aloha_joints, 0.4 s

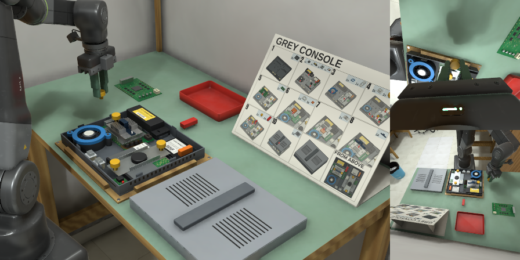R joints -32 22 89 0 70 -71, 460 176 97, 0 -1 -100, 97 24 0, 23. Torso joints 300. Base. Camera -286 -892 734, 63 58 -52, 68 -73 0
[-0.566, 0.378, 1.548, -0.007, 1.219, -1.244, 0.21, 0.300, 0.000, 0.000, 0.000]

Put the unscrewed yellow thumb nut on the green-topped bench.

[-0.607, 0.467, 1.580, 0.001, 1.093, -1.005, 0.00, 0.300, 0.000, 0.000, 0.000]
